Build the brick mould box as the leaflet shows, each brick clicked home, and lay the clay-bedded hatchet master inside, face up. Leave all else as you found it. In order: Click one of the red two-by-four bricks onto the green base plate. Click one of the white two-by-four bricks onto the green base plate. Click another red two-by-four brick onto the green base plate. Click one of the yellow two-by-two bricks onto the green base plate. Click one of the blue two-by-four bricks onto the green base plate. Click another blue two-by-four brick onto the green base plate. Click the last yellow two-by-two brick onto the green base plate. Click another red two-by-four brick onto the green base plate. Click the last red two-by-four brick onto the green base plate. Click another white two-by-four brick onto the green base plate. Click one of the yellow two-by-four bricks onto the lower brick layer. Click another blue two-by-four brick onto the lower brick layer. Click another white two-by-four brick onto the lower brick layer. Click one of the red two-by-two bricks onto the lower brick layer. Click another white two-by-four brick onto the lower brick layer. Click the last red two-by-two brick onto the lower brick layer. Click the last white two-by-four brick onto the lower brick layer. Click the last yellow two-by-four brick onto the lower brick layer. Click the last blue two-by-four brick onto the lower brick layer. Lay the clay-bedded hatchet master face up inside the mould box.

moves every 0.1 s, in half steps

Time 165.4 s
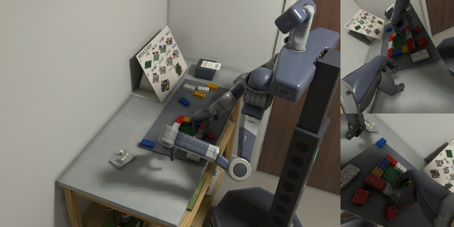C538 R545805607500600500408499539020t515527624i524562626m506563625r490540566l479539560e604773665 L512800559500600500493500400039t515480624i524426626m506426625r490459566l479461559e575773512

Rt500504500i500494500m500495500
Rt500504500i500494500m500495500
Rt500504500i500494500m500495500
Rt499504500i500494499m500495500
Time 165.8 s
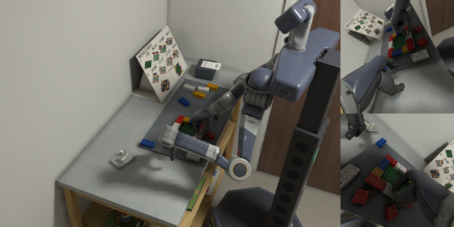C538 R545805607500600500408499539008t516532624i524554626m506556625r490540566l479539560e604773665 L512800559500600500493500400039t515480624i524426626m506426625r490459566l479461559e575773512

Rt499504500m500495500
Rt500504500m500496500
Rt500504500
Rt500505500
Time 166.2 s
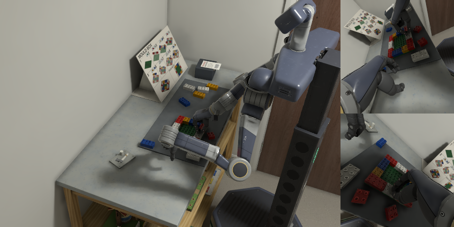C538 R545805607500600500408499539000t515537624i524550625m506551625r490540566l479539560e604773665 L512800559500600500493500400039t515480624i524426626m506426625r490459566l479461559e575773512

Rt500504500
R503504501t500505500
R503510501t500503499i499499500m500498499
R503518501t501512495i498494498m499494496r500500498l500500498
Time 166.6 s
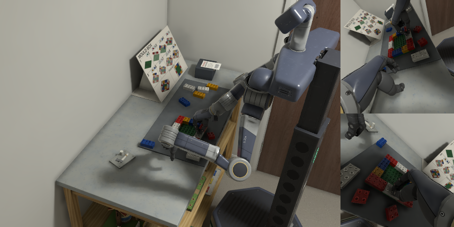C538 R545806607499600500408499539000t515540625i524550625m506551625r490540566l479539560e605773665 L512800559500600500493500400039t515480624i524426626m506426625r490459566l479461559e575773512

R501526502t503523490i497489496m499489494r500500497l501500497
R499530503t505529486i496487494m499487493r500500497
R499534506m498487493r500500497l501501497
R499534506r500500497
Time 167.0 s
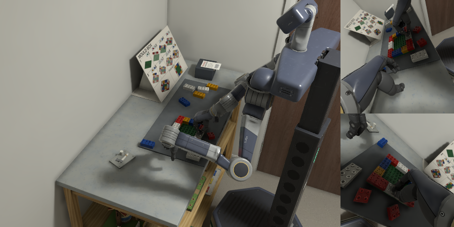C538 R546807606498600500408499538000t512541623i522545624m506550625r490540562l479539556e605773665 L513799559500600500494500400039t515480624i524426626m506426625r490459566l479461559e575773512

Rm499486492r500500497l500500498
R502532506501500497500r500500497l500500498
Rl500500498
R502528506r500501497l500501498
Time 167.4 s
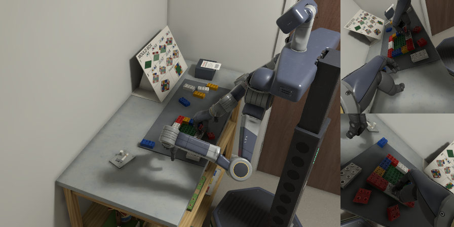C538 R545807606499600500408499538000t512542623i522546624m506550625r490540559l479540553e605773665 L513799559500600500494500400039t515480624i524426626m506426625r490459566l479461559e575773513

R503510505l500501498
R502490503t506526488i498491495 L496500505
R503468505t504511495i501502500m500498497r500500502l500500501 L487498516500504500500
R508452512t502483502i504525503m501524502r500499504l501499504e489484509 L475496531500508500500
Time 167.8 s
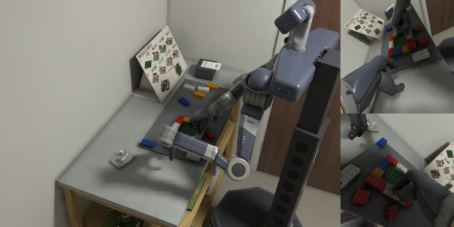C538 R545804607500600501408500539000t514543623i522548624m506550625r490541557l478541552e604773665 L510800560501600500492500400039t515480624i524426626m506426625r490459566l479461559e573772513

R514450539t502467502i504538502m502536502r500499508l501498507e500488529 L458498549498512501500
R519454569t501464503i501530501m499533501l500499505e518498548 L442502565498516501500
R522472591500502500500t500475499i498518498m499519498l500500504e540510560 L433502573500518500500
R523490600t499488499i498508498r500500502e559516564 L430502575501518502500
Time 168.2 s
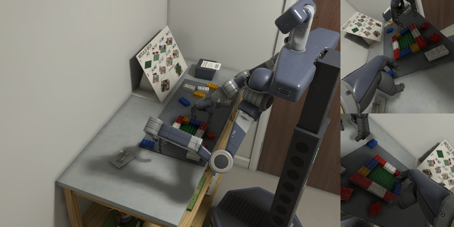C538 R549795620500600500408500539062t516509625i525585626m507587626r490540565l479539559e608772675 L498800573501600500481500402039t515480624i524426626m506426625r490459566l479461559e556766518

R525498603i499505499l500500501e570518562 L433504576501518502500
R527500602e574516557 L437506571499518503500
R527500602e578514549 L452516554499514503500
R525498603e581510542 L471524532501510502500
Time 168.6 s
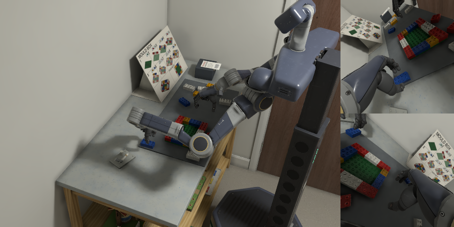C538 R554795643500600500408500539071t515504624i524589625m507590625r491540566l479539560e625776687 L484803589501600499468499405039t515480624i524426626m506426625r490459566l479461559e539758530

R526498600500502500500e580506538 L487522513
R527500602e579502532 L498514504
R525500603e579500525 L503510498
R525500603e574498518 L503506498
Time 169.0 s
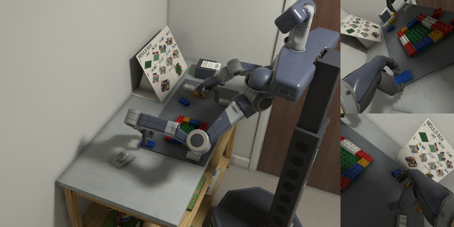C538 R559795666500600500408500540071t515504624i524589625m507590625r491540566l479539560e644777694 L482807590500600500466500406039t515480624i524426626m506426625r490459566l479461559e538758533

R525498603e569494517
R526500605502502499500e562490514 L503502501
R525500606e557488513 L503500501
R525498603e551486512
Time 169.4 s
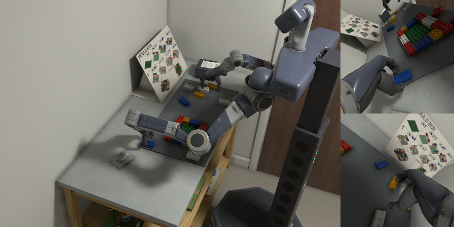C538 R565795689500600500409500540071t515504624i524589625m507590625r491540566l479539560e658775697 L482807590500600500466500406039t515480624i524426626m506426625r490459566l479461559e538758533

R525500603500502500500e544484512
R524502602e538484511
R523514595e532490505
R521528582e526496499
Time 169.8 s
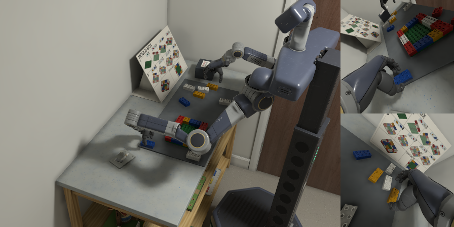C538 R570796711500600500409500541071t515504624i524589625m507590625r491540566l479539560e667772699 L482807590500600500466500406039t515480624i524426626m506426625r490459566l479461559e538758533

R513540549e518506491
R506544516e509514482
R502534499e503514483
R501520497e502508492
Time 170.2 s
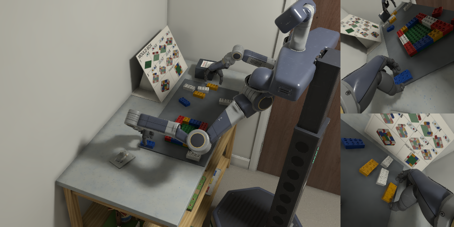C538 R571805718500600500409500541071t515504624i524589625m507590625r491540566l479539560e670774696 L482807591500600500466500406039t515480624i524426626m506426625r490459566l479461559e538758533

R501512497e499504496
R502506499e501502497
Re500502500
R502502499
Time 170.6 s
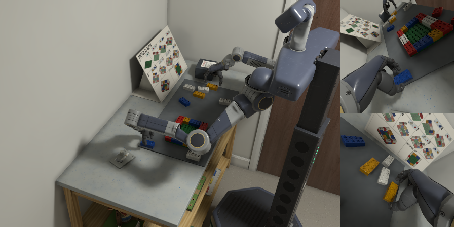C538 R571807718500600500409500541071t515504624i524589625m507590625r491540566l479539560e670775695 L482807591500600500466500406039t515480624i524426626m506426625r490459566l479461559e538758533

hold
hold
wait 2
R503504498501502502500
R502512496
